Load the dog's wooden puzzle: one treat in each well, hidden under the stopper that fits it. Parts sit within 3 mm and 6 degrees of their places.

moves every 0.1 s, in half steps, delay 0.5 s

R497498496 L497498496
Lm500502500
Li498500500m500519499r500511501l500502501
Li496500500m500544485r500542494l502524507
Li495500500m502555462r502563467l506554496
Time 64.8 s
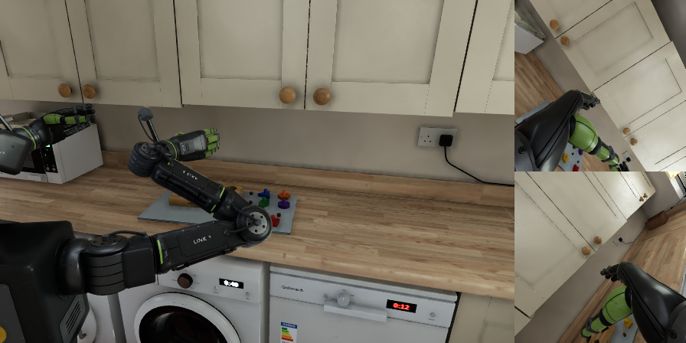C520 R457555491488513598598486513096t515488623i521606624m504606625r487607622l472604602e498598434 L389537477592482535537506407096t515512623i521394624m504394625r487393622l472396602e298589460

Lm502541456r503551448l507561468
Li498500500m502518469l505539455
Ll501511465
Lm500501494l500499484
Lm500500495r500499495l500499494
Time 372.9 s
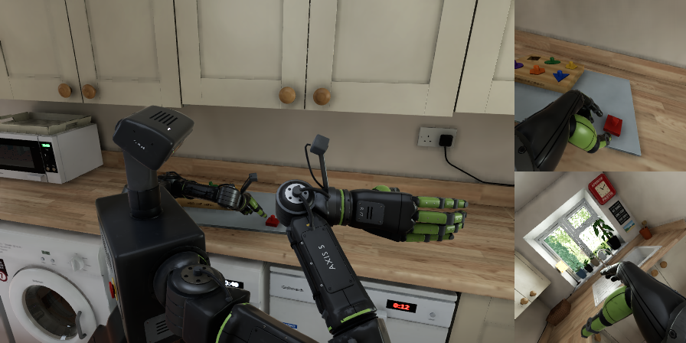C520 R573555385584513552553486417096t515488623i521606624m504606625r487607622l472604602e539598324 L505641538567571522531501405020t515478624i515428626m506456574r490460566l479461559e419618542

L494498499
hold
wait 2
L514508514
L529518528e510500500
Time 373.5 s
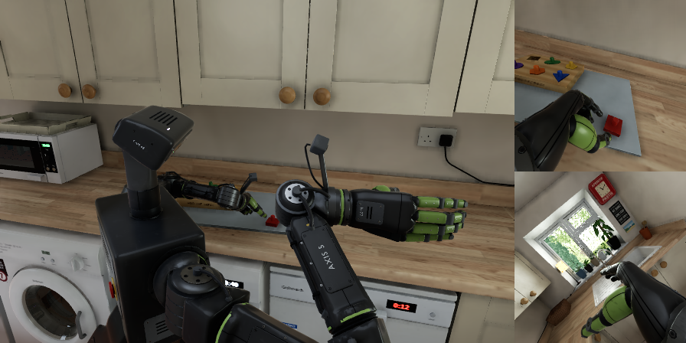C520 R573555385584513552553486417096t515488623i521606624m504606625r487607622l472604602e539598324 L505641538567571522530501405020t515478624i515428626m506456574r490460566l479461559e419618542

L535526529498500498500
L532526525
L525526518
L516524510
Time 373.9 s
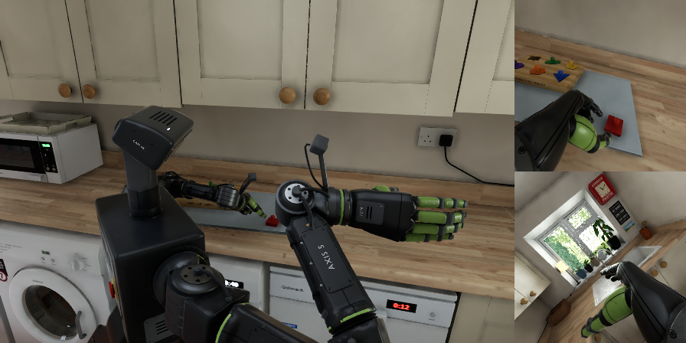C520 R573555385584513552553486417096t515488623i521606624m504606625r487607622l472604602e539598324 L505641538567571522530501405020t515478624i515428626m506456574r490460566l479461559e418618543

L507514503
hold
hold
hold
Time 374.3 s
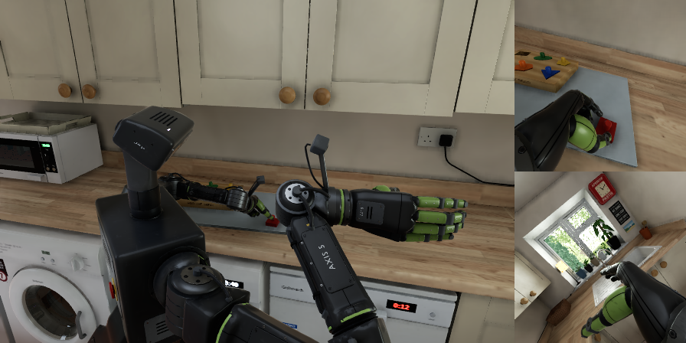C520 R573555385584513552553486417096t515488623i521606624m504606625r487607622l472604602e539598325 L513647544567571522531500405020t515478624i515428626m506456574r490460566l479461559e421619542

hold
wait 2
L500498500t500495500i500506500
hold
L500496500i500506500
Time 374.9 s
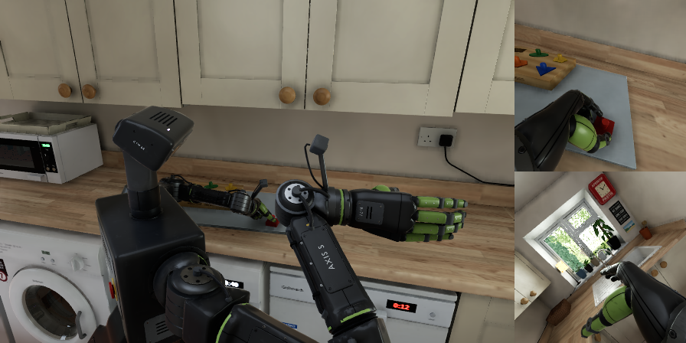C520 R573555385584513552553486417096t515488623i521606624m504606625r487607622l472604602e539598325 L514650545567571522531500405020t515478624i515428626m506456574r490460566l479461559e422621542

Lt500496500i500506500
Lt500496500i500506500
Li500506500
Lt500496500i501506500
L498496500t500496500i501507500
L494478503t500498500i501504499
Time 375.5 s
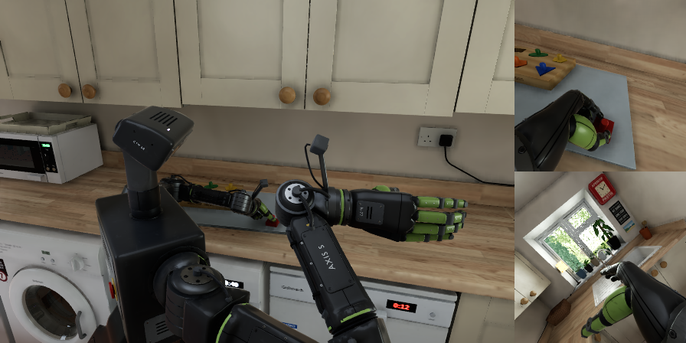C520 R573555385584513552553486417096t515488623i521606624m504606625r487607622l472604602e539598325 L515650545567571522531500405013t515473624i515434626m506456574r490460566l479461559e422621542

L486456510500498500500t500494498i501508497m500500498r500500498l500500499
L460444527500494500500t501489496i502511495m500500497r500500497l500500497
L436442545500488500500t501487496m500500497e443458509
L422442555500486500500t501486496i501511496m500500497r500500497
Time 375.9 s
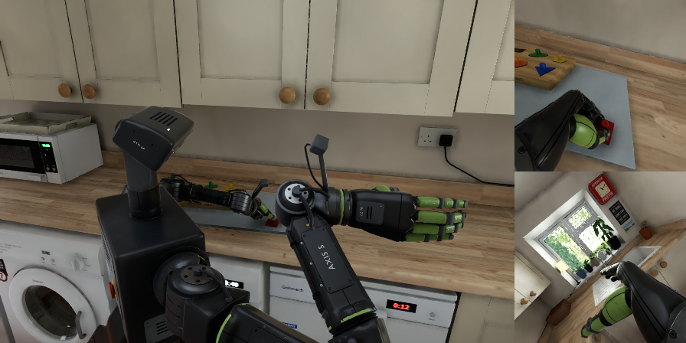C520 R573555385584513552553486417096t515488623i521606624m504606625r487607622l472604602e539598325 L515650545567571522531500405007t515470624i516440626m506456574r490460566l479461559e422621542

L419448560500486500500t501487497m500500497r500500497l501499498
L415460563500486500500m500500497l501499498
L413470563500486500500t501488497m500500497r500500497l501499498
L409484566500486500500i502512496m500500497l500500498
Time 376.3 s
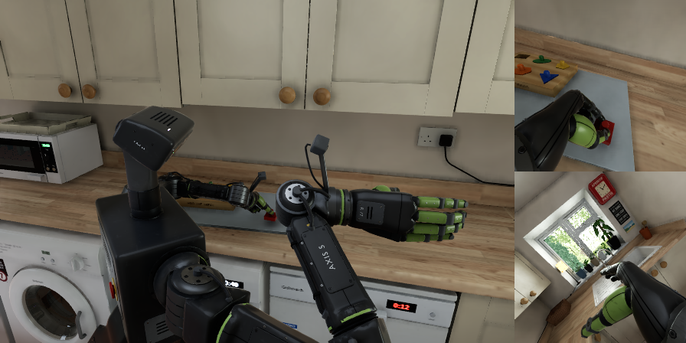C520 R574555385584513552553486417096t515488623i521606624m504606625r487607622l472604602e539598325 L511642548567571523533500405006t515470624i516442626m506456573r490460565l479461558e419617543

L409494566500486500500m500500497r500499497l500500498
L410498568500486500500
L408498568500484500500m500500497r500499498l500499498
L409498566500486500500
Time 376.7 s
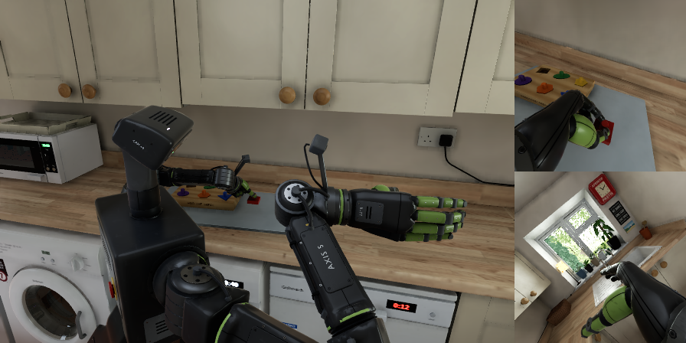C520 R573555385584513552553486417096t515488623i521606624m504606625r487607622l472604602e539598324 L494632561564571530542500409005t515469624i516442625m506456569r490460561l479460555e402608543

L410498568500486500500
L409500566500486500500m500499498r499499499e451470463
L409504566500486500500e456478465
L409506566502486500500
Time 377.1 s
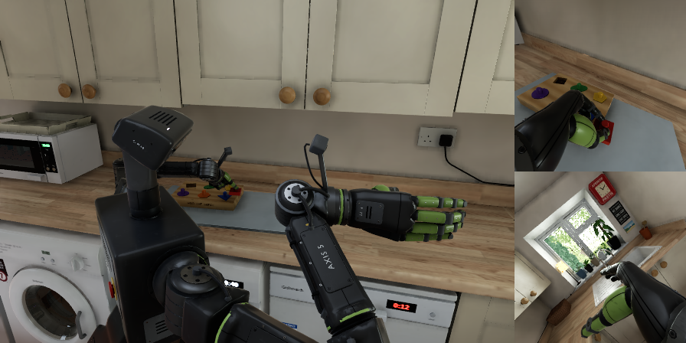C520 R573555385584513552553486417096t515488623i521606624m504606625r487607622l472604602e539598324 L474630576561571536551500414005t515469624i516442625m506456566r490459558l479460553e383599537

L411510565500484500500r500498499
L411516565500484502500
L417518562500486502500
L428514554500488500500
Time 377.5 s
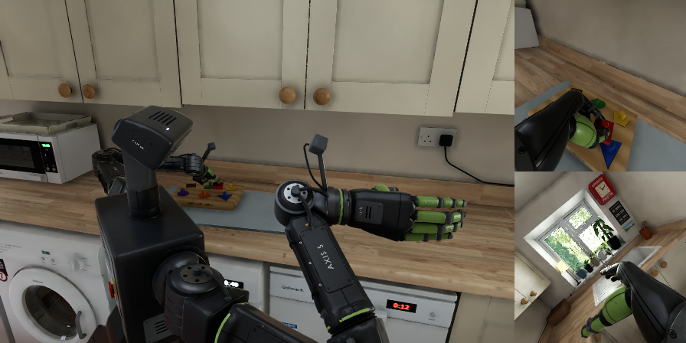C520 R573555385584513552553486417096t515488623i521606624m504606625r487607622l472604602e539598324 L455630590557571542560500420005t515469624i516442625m506455563r490459557l478459551e371591529

L446510539500492500500
L471504521
L491500506
L500498498502498500500
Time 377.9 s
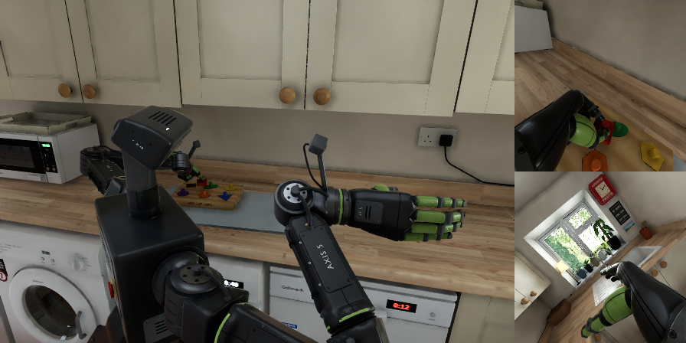C520 R573555385584513552553486417096t515488623i521606624m504606625r487607622l472604602e539598324 L435632605552571548568500427006t515469624i516442625m506454562r490457556l478459551e365587523

L502498498
hold
hold
hold
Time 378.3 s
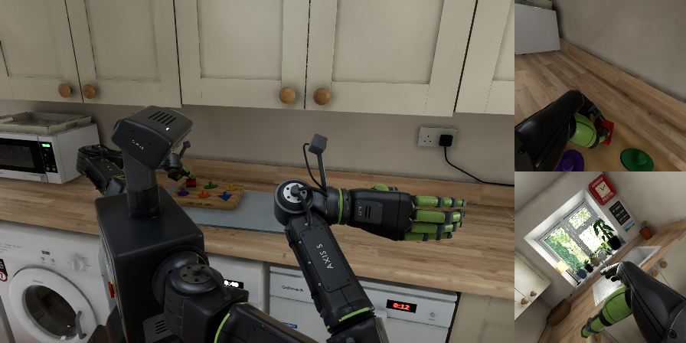C520 R573555385584513552553486417096t515488623i521606624m504606625r487607622l472604602e539598324 L423635614549571551572500431006t515469624i516442625m506454562r490457556l478459551e364586522

hold
hold
L504496497
Lt502488496
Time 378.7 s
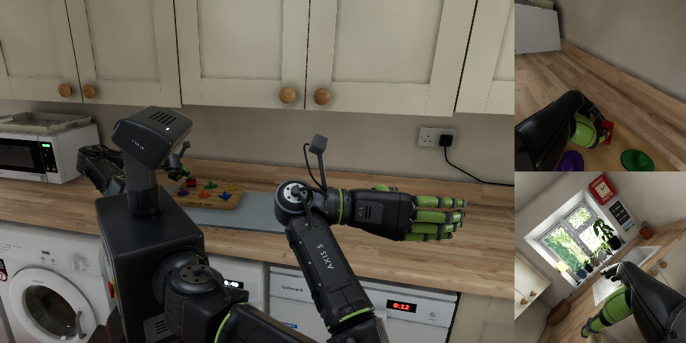C520 R573555385584513552553486417096t515488623i521606624m504606625r487607622l472604602e539598324 L423635614548570552573500432006t515469624i516442625m506454562r490457556l478459551e364586522

L504498497
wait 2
L495506509500502500500
L493516517502504500500
L495520517502504498500
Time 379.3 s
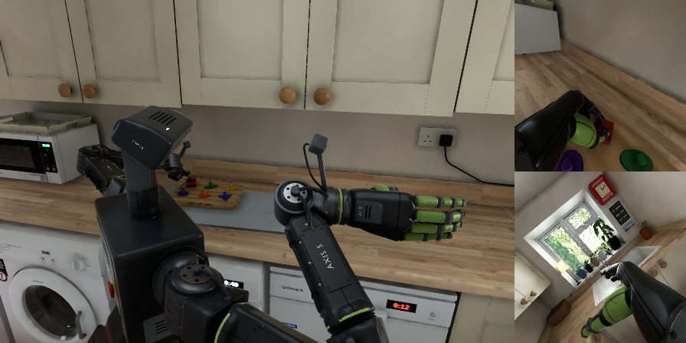C520 R573555385584513552553486417096t515488623i521606624m504606625r487607622l472604602e539598324 L423635614548570552573500432006t516469624i516442625m506454562r490457556l478459551e364586522

L497518509
L498508502
hold
L500498498
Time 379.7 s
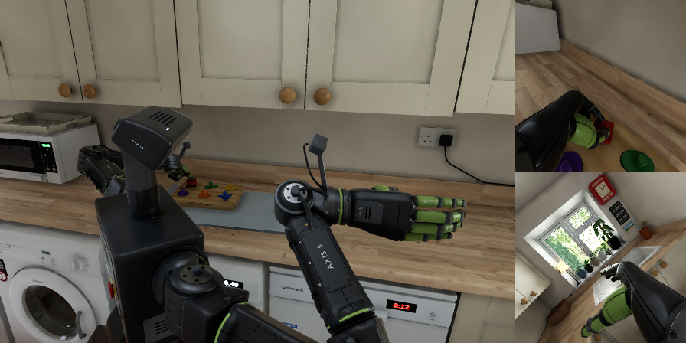C520 R573555385584513552553486417096t515488623i521606624m504606625r487607622l472604602e539598324 L423636615549570552572500431006t516469624i516442625m506454562r490457556l478459551e364586522

hold
hold
hold
hold
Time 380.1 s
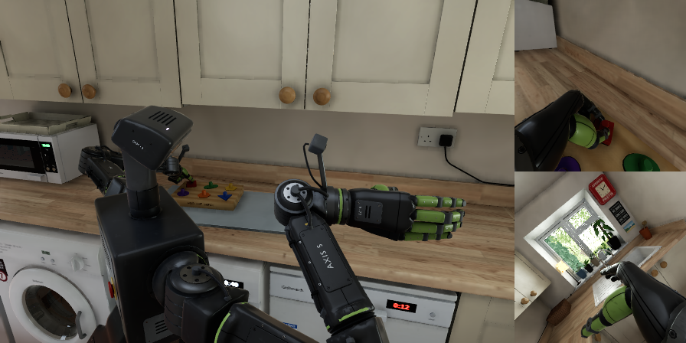C520 R573555385584513552553486417096t515488623i521606624m504606625r487607622l472604602e539598324 L422640617550569551571500430006t516469624i516442625m506454562r490457556l478459551e365587523

L500498498502502500500t500489497i502513496
L500498500504504499500
L500498500
L500500500
hold
L500502498
L500506498
L502508500
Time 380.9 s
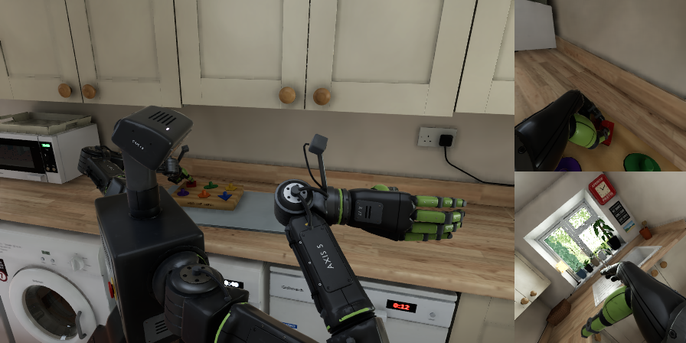C520 R573555385584513552553486417096t515488623i521606624m504606625r487607622l472604602e539598324 L422640617551569551570501429006t516469624i516442626m506454562r490457556l478459551e365587523

L502508500
L502506500
L502506498
L500506498
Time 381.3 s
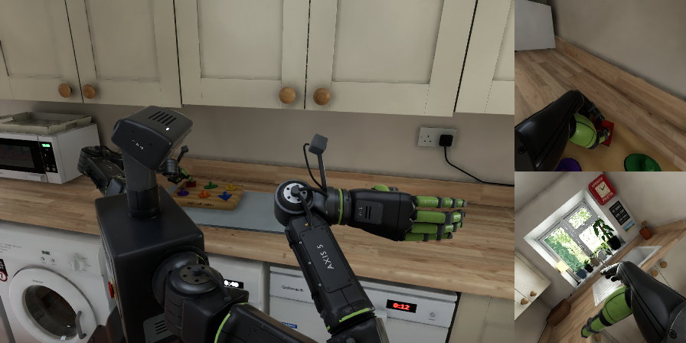C520 R573555385584513552553486417096t515488623i521606624m504606625r487607622l472604602e539598324 L421640617551568552570501429006t516469624i516442626m506454562r490457556l478459551e365587523

L500506498
L500498500500500500500
hold
hold
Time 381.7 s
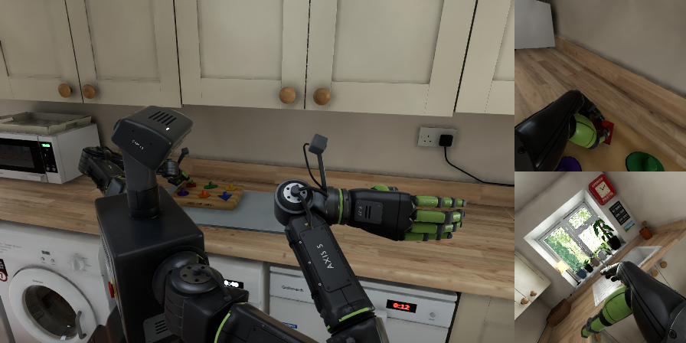C520 R573555385584513552553486417096t515488623i521606624m504606625r487607622l472604602e539598324 L422642618551568552570501429006t515469624i516442626m506454562r490457556l478459551e365587523

hold
hold
hold
L502500498
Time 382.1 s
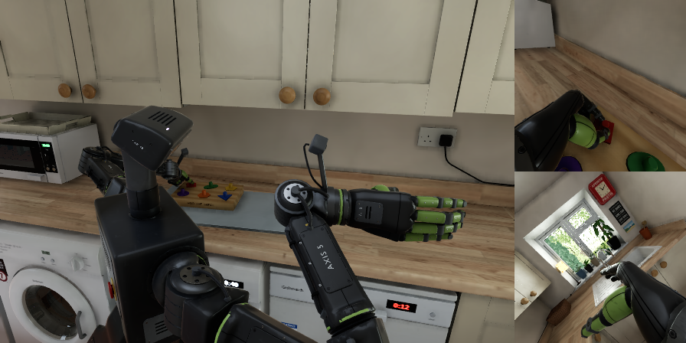C520 R573555385584513552553486417096t515488623i521606624m504606625r487607622l472604602e539598324 L422643617552568552570501429006t516469624i516442626m506454562r490457556l478459551e365587523

L502502498
L502504498
L502506498
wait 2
Li502512496
Lt500495499i501506499
L502502500t500501500i500499500
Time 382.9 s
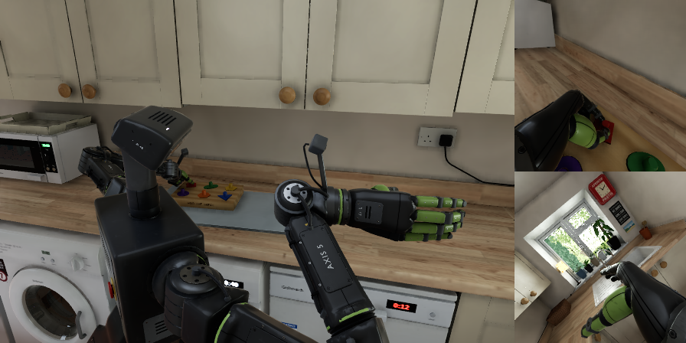C520 R573555385584513552553486417096t515488623i521606624m504606625r487607622l472604602e539598324 L422643617552568552570501429006t516469624i516442626m506454562r490457556l478459551e365587523

Lt500503500i500498500
Lt500504500i499496499
Lt500508500i499490499m500501503r500502502l500501502
Lt499505500m500500504r500503504l500501503
L502496498t499501500i500494500m500501504r500502507l501503504
Lm500501507l501501505
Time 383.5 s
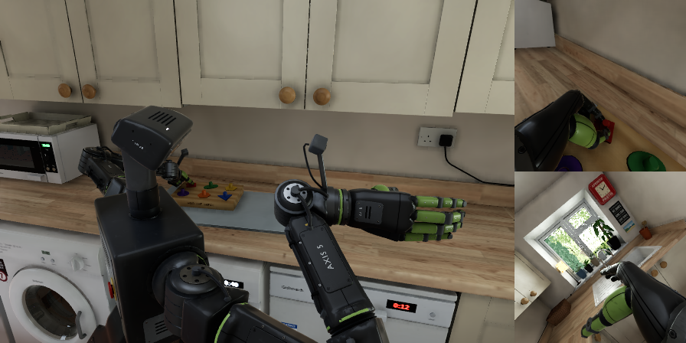C520 R573555385584513552553486417096t515488623i521606624m504606625r487607622l472604602e539598324 L422643617552568552570501429007t516470624i516441626m506454562r490457556l478459551e365587524

L502494498t500505500i500494500m500501504r500500503
L499474496t500508500i500491500r500500502l500500503
L496452488t500508500m500500502r500500502
L485432468498504502500i500496500m500500504r500500502l500500502
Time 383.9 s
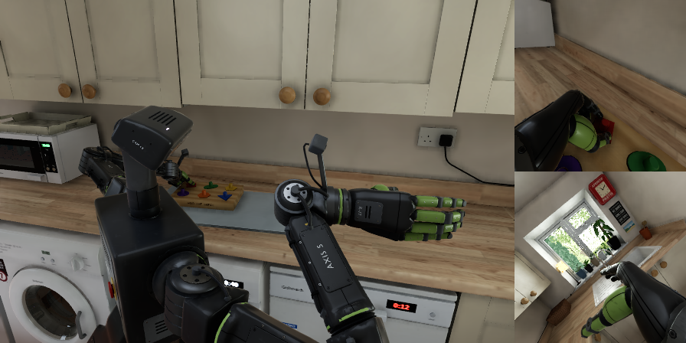C520 R573555385585513552553486417096t515488623i521606624m504606625r487607622l472604602e539598324 L422644617552568552570501429018t516477624i515432625m506455565r490459559l478460553e365587524

L474422443496508503500r500500502
L463424425496510503500
L459436411496510503500m500500501
L458462404497510505500
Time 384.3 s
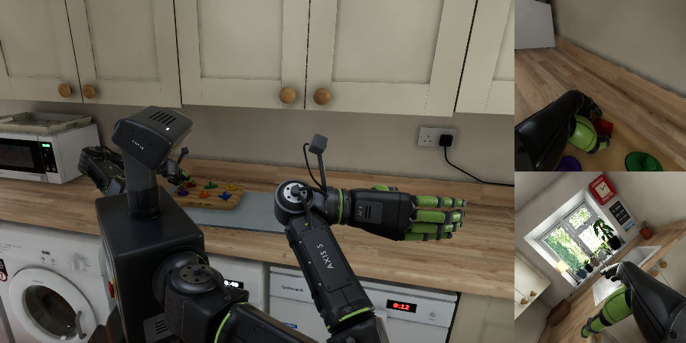C520 R573555385584513552553486417096t515488623i521606624m504606625r487607622l472604602e539598324 L422640617552568552570501429026t515481624i515424625m506456570r490459564l479461558e365587523

L455484400497510505500
L453500398496510503500
L456508402496510503500
L470508430
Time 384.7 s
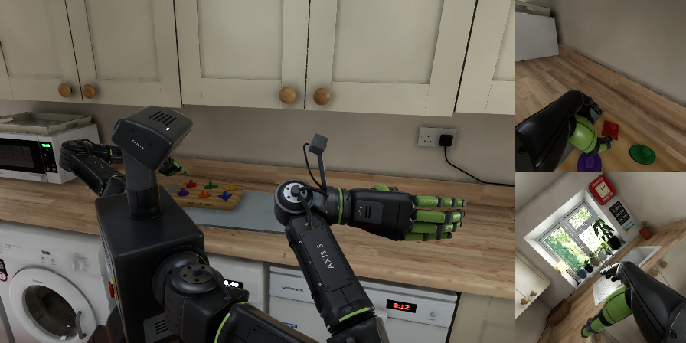C520 R573555385585513552553486417096t515488623i521606624m504606625r487607622l472604602e539598325 L416625604553570548567501425030t515484624i515422625m506456574r490459566l479461559e357578512

L486506462496504501500
L491504481e488522474
L491502483498502502500e473566474
L491500481e466618475
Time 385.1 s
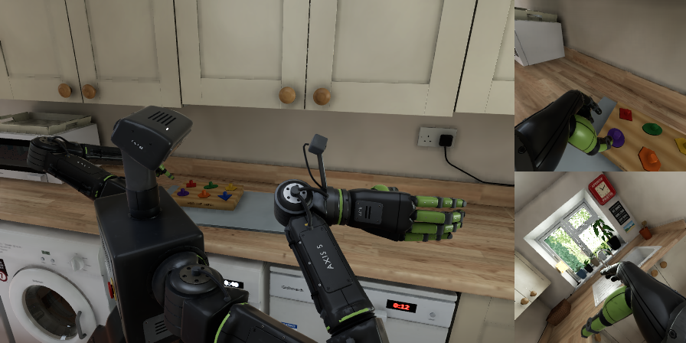C520 R573555385585513552553486417096t515488623i521606624m504606625r487607622l472604602e539598325 L406622583554573543562501421030t515484624i515422625m506456574r490459566l479461560e348570490

L493502483498502500500e471638483
L500504488e487594494
Le498530500
L504500501
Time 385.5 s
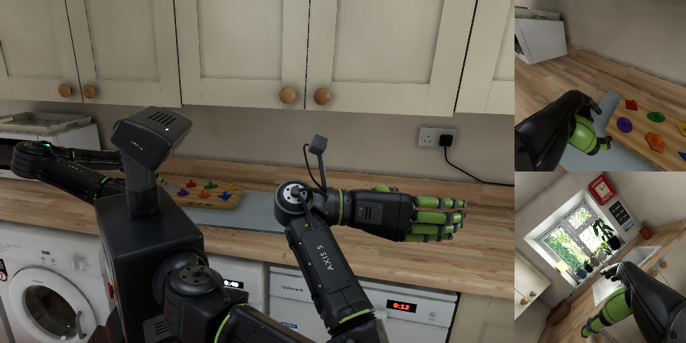C520 R573555385584513552553486417096t515488623i521606624m504606625r487607622l472604602e539598325 L402624574554574541560500420030t515484624i515422625m506456574r490459566l479461560e345570478

hold
hold
hold
hold
